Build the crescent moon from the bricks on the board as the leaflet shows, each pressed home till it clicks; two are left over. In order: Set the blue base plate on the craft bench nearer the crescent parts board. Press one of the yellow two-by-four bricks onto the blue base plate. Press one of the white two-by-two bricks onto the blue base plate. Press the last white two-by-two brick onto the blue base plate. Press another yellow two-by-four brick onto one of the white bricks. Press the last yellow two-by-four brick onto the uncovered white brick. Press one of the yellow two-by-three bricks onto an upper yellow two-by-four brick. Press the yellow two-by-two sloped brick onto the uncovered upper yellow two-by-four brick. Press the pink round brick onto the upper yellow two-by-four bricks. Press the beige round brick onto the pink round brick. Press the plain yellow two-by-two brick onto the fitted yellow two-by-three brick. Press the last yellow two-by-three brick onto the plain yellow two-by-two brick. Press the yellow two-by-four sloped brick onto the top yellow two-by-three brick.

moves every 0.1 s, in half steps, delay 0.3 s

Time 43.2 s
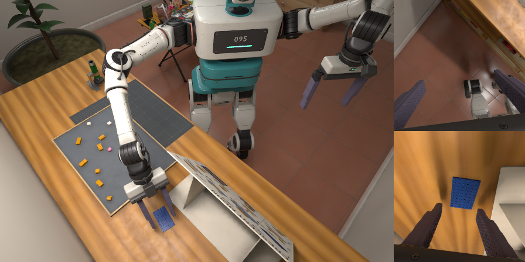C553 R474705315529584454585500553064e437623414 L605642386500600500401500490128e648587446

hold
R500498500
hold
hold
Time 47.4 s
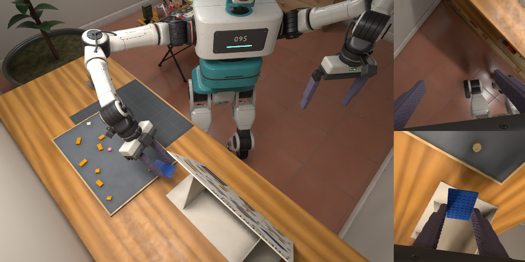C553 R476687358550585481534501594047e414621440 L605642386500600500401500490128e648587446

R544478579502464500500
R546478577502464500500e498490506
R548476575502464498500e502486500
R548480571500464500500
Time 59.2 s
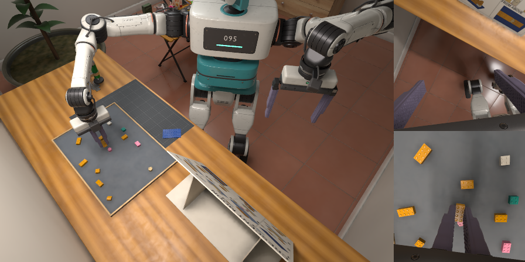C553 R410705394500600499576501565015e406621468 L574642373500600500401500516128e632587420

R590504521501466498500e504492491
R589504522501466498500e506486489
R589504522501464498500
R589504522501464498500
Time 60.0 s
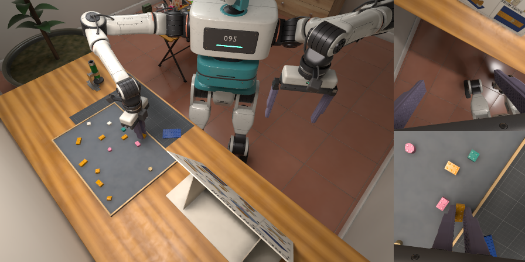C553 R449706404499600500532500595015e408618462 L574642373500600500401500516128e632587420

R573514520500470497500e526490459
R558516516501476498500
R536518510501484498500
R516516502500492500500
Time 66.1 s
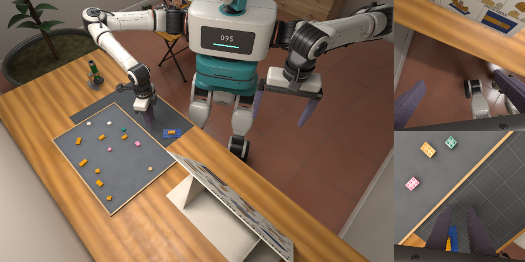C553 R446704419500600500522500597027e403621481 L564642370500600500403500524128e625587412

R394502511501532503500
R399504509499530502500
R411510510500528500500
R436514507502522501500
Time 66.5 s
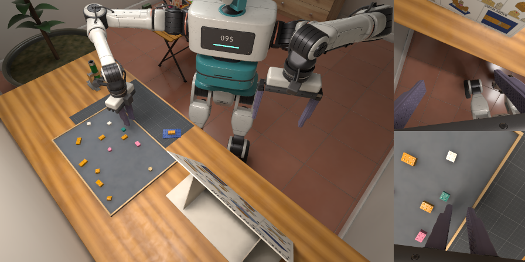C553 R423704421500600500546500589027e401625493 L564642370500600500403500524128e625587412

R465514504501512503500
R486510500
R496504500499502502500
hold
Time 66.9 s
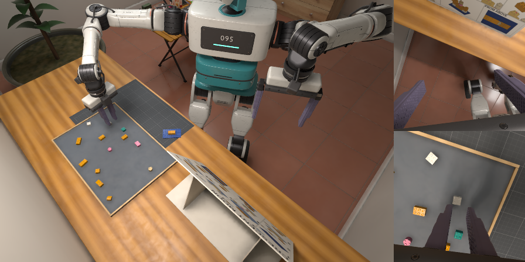C553 R406706423501600500562499579027e401627497 L564642370500600500403500524128e625587412

R500500500500500500500
hold
hold
R501504498
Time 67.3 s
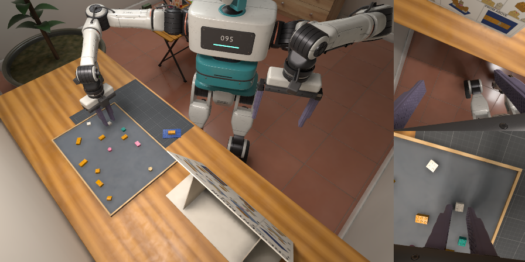C553 R405707423500600500563500578027e401627497 L564642370500600500403500524128e625587412

R501508498
R500514500
R499516502
R500514500
R500510500
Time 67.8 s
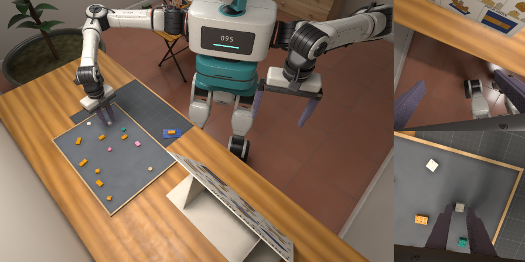C553 R405709423500600500563500578027e401627496 L564642370500600500403500524128e625587412

R500506500
hold
hold
R500500500500500500473
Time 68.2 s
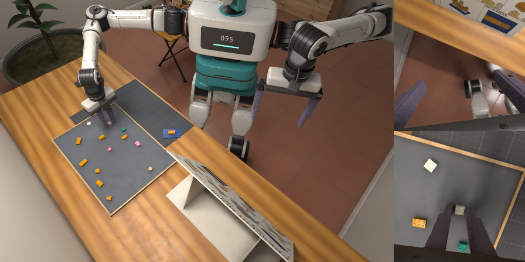C553 R404711423500600500563500578027e401627496 L564642370500600500403500524128e625587412

hold
hold
hold
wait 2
R503486499
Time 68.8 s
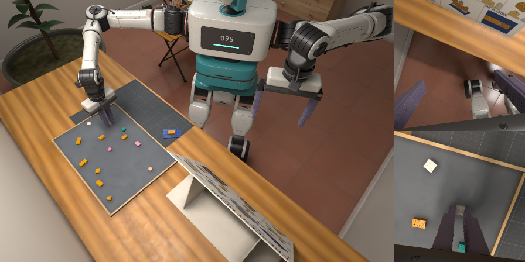C553 R404711423500600500563500578015e401627496 L564642370500600500403500524128e625587412

R508474498500496500500
R535468494500488500500
R566470490500482500500e502484482
R588478485500476500500e503480469
R598488484501474498500e504482460
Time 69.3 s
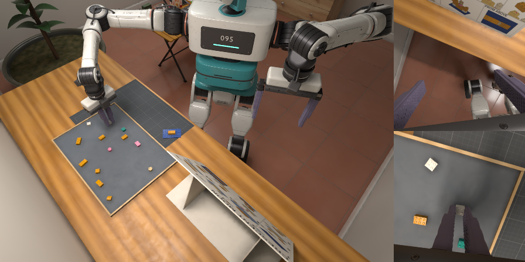C553 R408707422500600500559500580015e401627496 L564642370500600500403500524128e625587412

R601496486501474498500e507484452
R602498484500474500500e509480449
R602500484500472500500
R602498484501472498500
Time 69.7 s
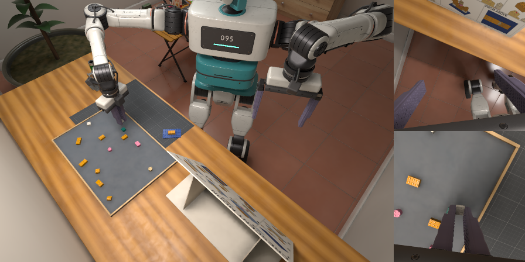C553 R426703419500600500545500589015e402622488 L564642370500600500403500524128e625587412

R602498484499474497500
R601498483499474497500
R601498483499474497500
R601498483498474499500e542482423
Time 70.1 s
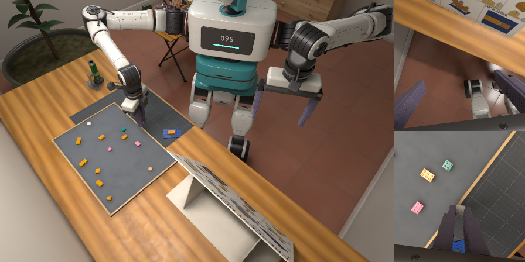C553 R448703416499600500526500597015e406619473 L564642370500600500403500524128e625587412

R595502485500474500500e547484423
R584508487501478498500e545494434
R559516493499484497500
R532516494498490499500
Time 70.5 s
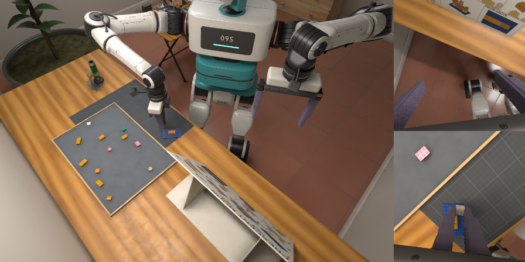C553 R471703413499600500506500600015e416615456 L564642370500600500403500525128e625587412

R513510499
hold
hold
hold
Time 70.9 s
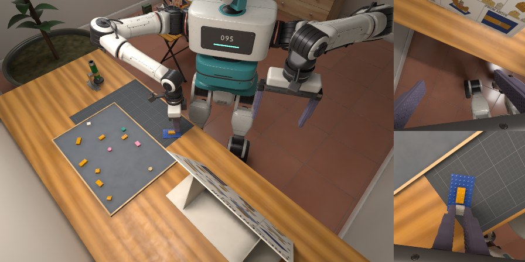C553 R482706411500600500495500600015e421616449 L564642370500600500403500524128e625587412

hold
R499502497
R499508497
R500512500
R499514502
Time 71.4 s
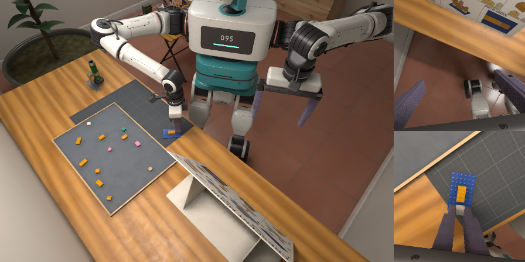C553 R482706411500600500495500600015e421616449 L564642370500600500403500524128e625587412

R499516502
R499516502
R500514500
R500510500
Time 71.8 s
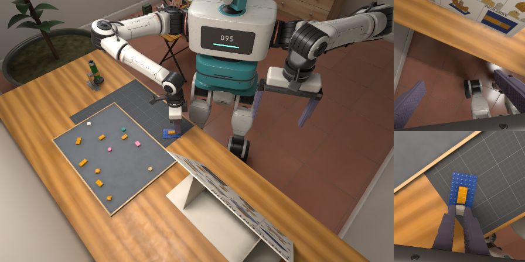C553 R482709411500600500495500600015e421618448 L564642370500600500403500524128e625587412

hold
R500500500
hold
hold
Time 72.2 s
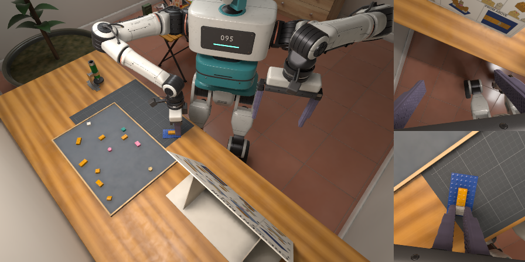C553 R482711411500600500495500600015e421619448 L564642370500600500403500524128e625587412

R500504500
R500508500
R500510500
R500514500
R500518500
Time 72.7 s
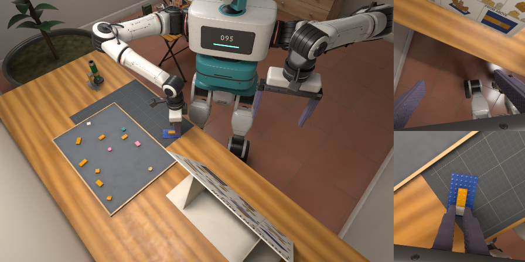C553 R482712411500600500495500600015e421619448 L564642370500600500403500524128e625587412

R500518500
R500520500
hold
hold
R500512500
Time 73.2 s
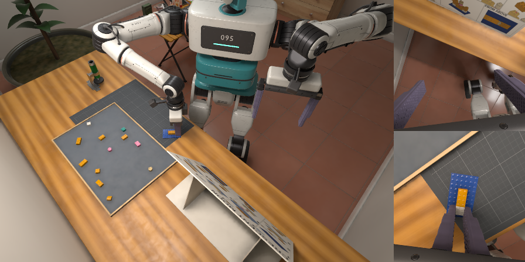C553 R482712411499600500495500600015e421620447 L564642371500600500403500524128e625587412

R500506500
R500502500
R500500500500500500512
hold
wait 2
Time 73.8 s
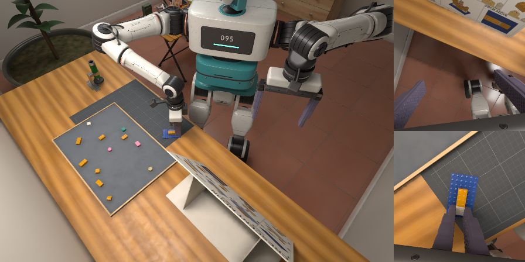C553 R482712411500600500495500600015e421620448 L564642370500600500403500524128e625587412

hold
hold
R498486499
R491472499500502500500
R463466505500514500500
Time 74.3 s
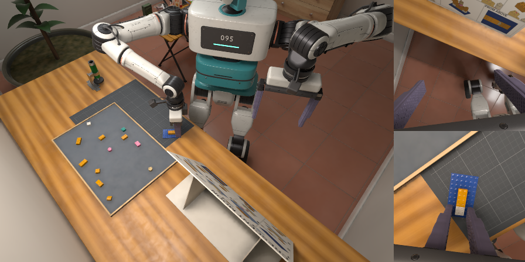C553 R482712411500600500495500600027e421620448 L564642370500600500403500524128e625587412

R431470511500526500500e461484558
R411480512501534498500
R402492513500536500500
R396498514502536501500
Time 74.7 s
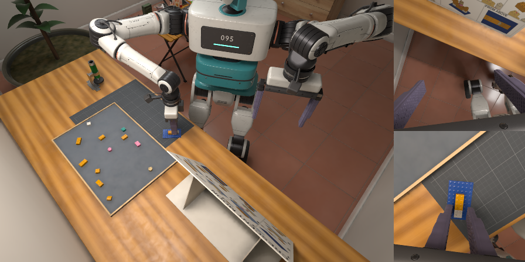C553 R474705412500600500506500600027e416617455 L564642370500600500403500524128e625587412

R396500514502536501500
R397500513500536500500
R397500513499536502500e479510570
R396500514501536503500e486508560
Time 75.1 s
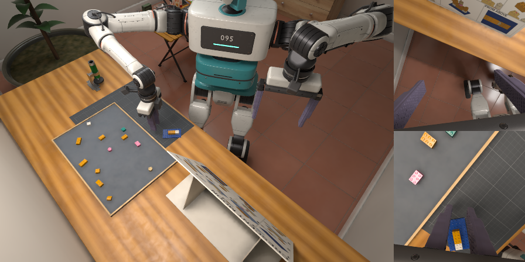C553 R451704415501600500533500594027e406619473 L564642370500600500403500524128e625587412

R399498514502536501500e488512556
R399500514502536501500
R397500513501536503500
R397500513499536502500
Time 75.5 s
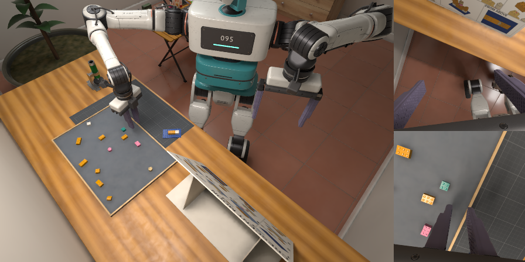C553 R429704418501600500558500582027e402622487 L564642370500600500403500524128e625587412

R397500513499536502500
R398500516502536501500
R399500514502536501500
R404504513499534502500e500500504
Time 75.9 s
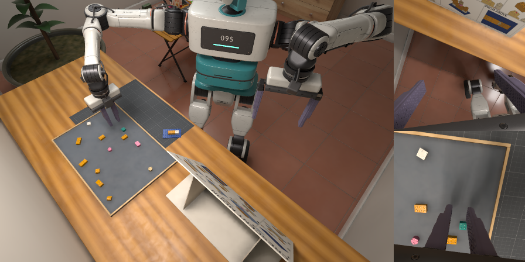C553 R406704421501600500578500563027e401626495 L564642370500600500403500524128e625587412

R414508512499532502500e500494496
R439512506501524503500e500500493
R466514502501514503500e500506493
R486510503e500498496
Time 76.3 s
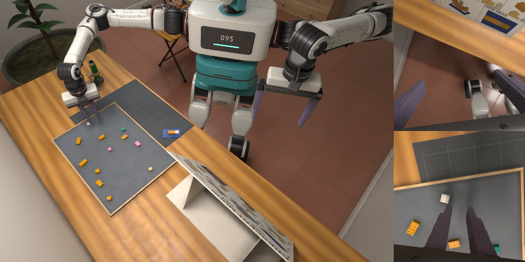C553 R385705424501600500592499540027e401626496 L564642370500600500403500524128e625587412

Re500498500
R501498498
hold
R501502498
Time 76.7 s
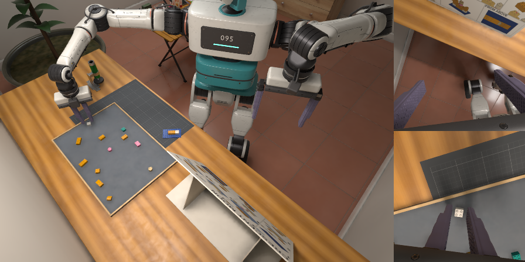C553 R380707424500600500594500534027e401626495 L564642370500600500403500524128e625587412

R500504500
R500508500
R500514500
R500518500
R500516500
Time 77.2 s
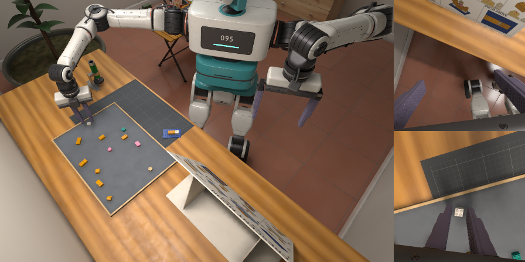C553 R380707424500600500594500534027e401626495 L564642370500600500403500524128e625587412

R500510500
R500506500
hold
hold
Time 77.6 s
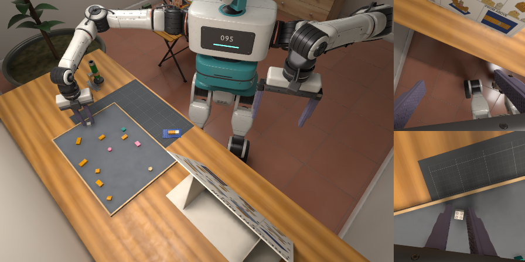C553 R380711424500600500594500534027e401627494 L564642370500600500403500524128e625587412

R500500500500500500473
hold
hold
hold
hold
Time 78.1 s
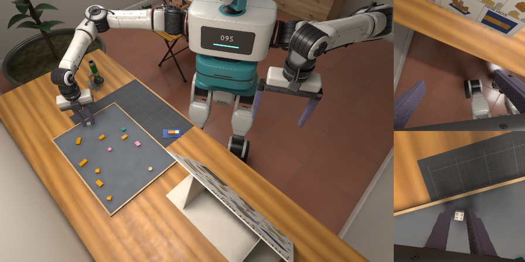C553 R380711424500600500594500534027e401627494 L564642370500600500403500524128e625587412

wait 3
R503486499
R508472498500496500500
R534468495500484500500
R560472491500472500500
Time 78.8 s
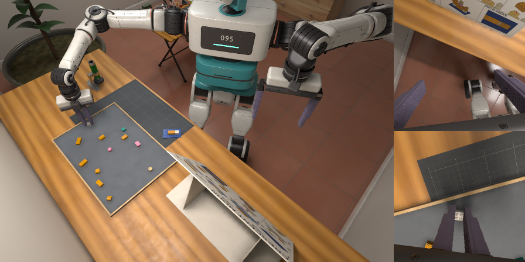C553 R380711424500600500594500534015e401627494 L564642370500600500403500524128e625587412

R577482487500466500500
R585492485501464498500
R585498485501464498500
R587500486501464498500
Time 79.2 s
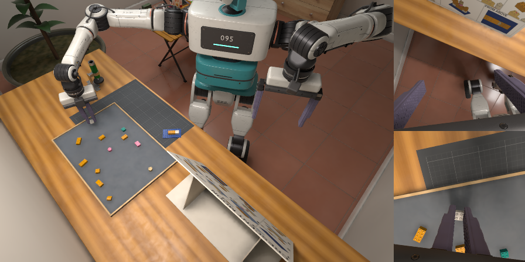C553 R390705423499600500588501548015e401626496 L564642370500600500403500524128e625587412

R588500485498464499500e502488478
R588502485498464499500e504482472
R587502486501466498500e504486467
R587502486501466498500
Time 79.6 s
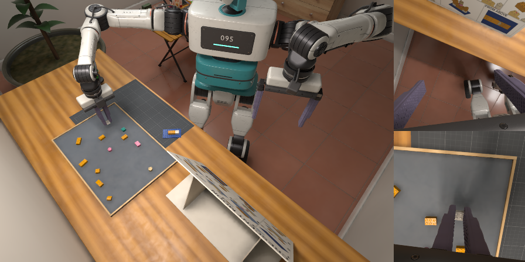C553 R409704420499600500571500570015e401625493 L564642370500600500403500524128e625587412

R587500486501464498500
R585500485499464497500
R586500484498464499500
R588502485500464500500e518484442
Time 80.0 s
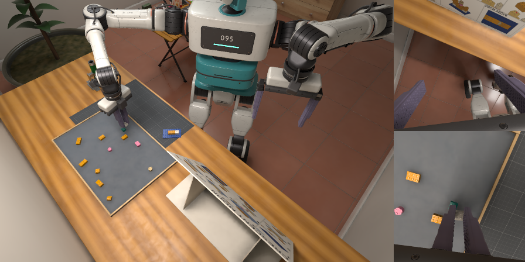C553 R428704417499600500550500587015e403622484 L564642370500600500403500524128e625587412

R587502486501464498500e521482440
R585502485499466497500
R582506486498466499500
R576510489500468500500
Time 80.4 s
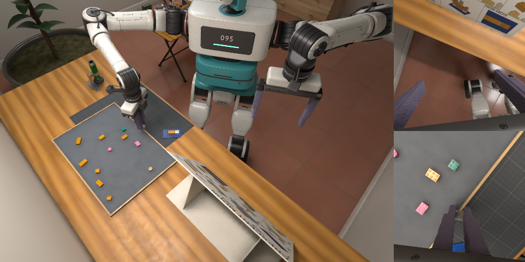C553 R447705414499600500524500597015e407619472 L564642370500600500403500524128e625587412

R553514491500476500500
R530516493499486497500
R513512499499494497500
hold
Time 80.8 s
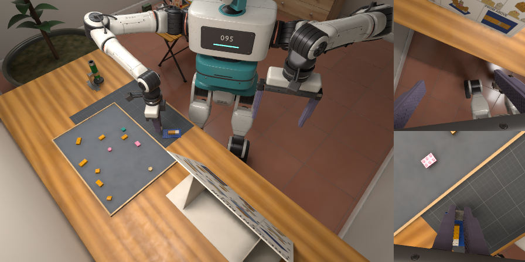C553 R464706411499600500499500600015e413618459 L564642370500600500403500524128e625587412

hold
hold
R498500499
R498502499
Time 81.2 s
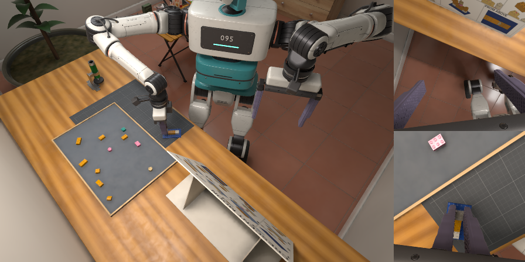C553 R467708411500600500495500600015e413619458 L564642370500600500403500524128e625587412

R500506500
R500510500
R500512500
R500514500
hold
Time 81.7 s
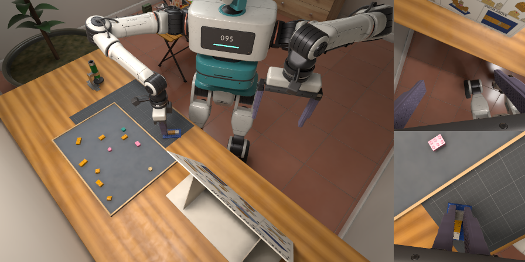C553 R467709410500600500495500600015e413619458 L564642370500600500403500524128e625587412

hold
hold
hold
hold
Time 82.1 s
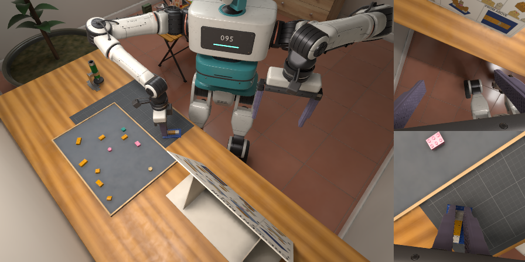C553 R467711410500600500495500600015e413620458 L564642370500600500403500524128e625587412

hold
R502500501
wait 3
R501506498
R501512498
R500516500
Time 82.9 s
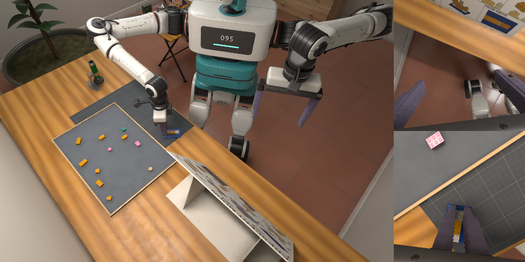C553 R467711411500600500495500600015e413620458 L564642370500600500403500524128e625587412

R500520500
R500520500
hold
hold
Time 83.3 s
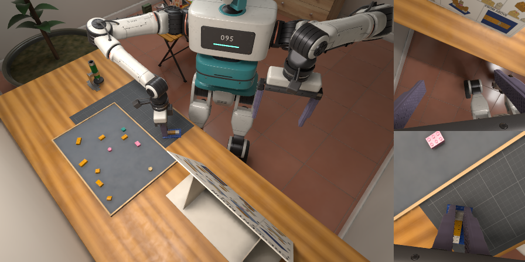C553 R467712410500600500495500600015e414621457 L564641371500600500403500525128e625587412

R500514500e501498498
R500508500
R500504500
R500500500500500500512
hold
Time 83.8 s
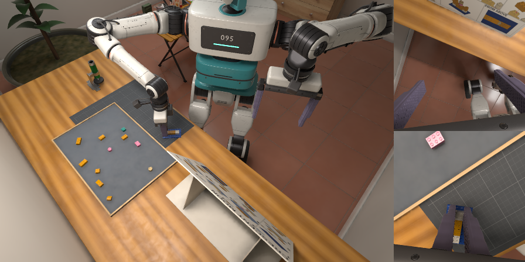C553 R467712410500600500495500600015e414620457 L564642371500600500403500524128e625587412

hold
hold
hold
hold
hold
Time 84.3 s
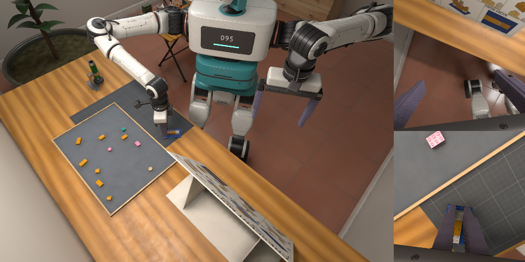C553 R467712410500600500495500600027e414620457 L564642370500600500403500524128e625587412

hold
R500492500
R500484500
R500472500
R500464500
R500468500
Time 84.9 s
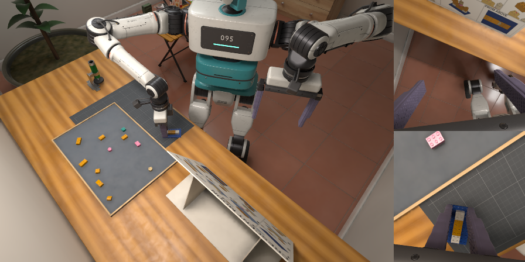C553 R467711410500600500495500600027e414619457 L564642370500600500403500524128e625587412

R500478500
hold
hold
R500500500
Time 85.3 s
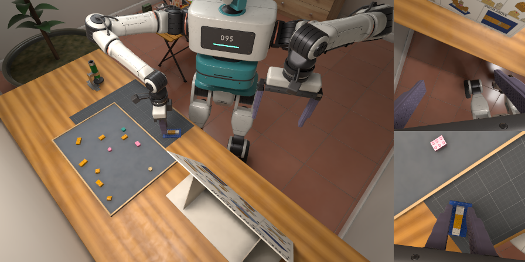C553 R467704410500600500495500600027e413617459 L564642370500600500403500524128e625587412

hold
B500500501
B500500511
B500500529
L503500499 B500500544
R503500499 L504500501 B500500550
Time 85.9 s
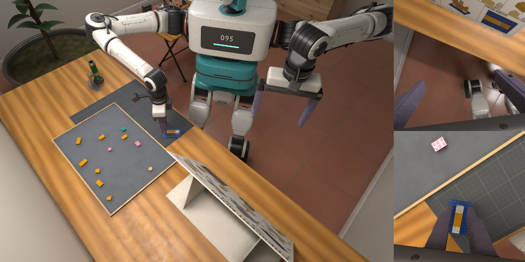C553 R467703410500600500494500600027e414616457 L564642371500600500403500524128e626587413

B500500545
B500500530
hold
R497500500 L496500499
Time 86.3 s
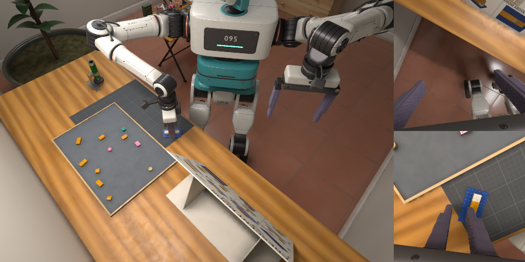C553 R480703401500600500481500598027e420616440 L581642375500600500401500511128e637587426

hold
hold
hold
hold
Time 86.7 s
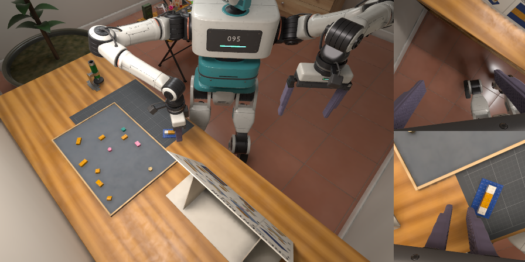C553 R483703399500600500478500598027e421616438 L584642376500600500400500508128e638587428

hold
Re497512500
hold
hold
hold
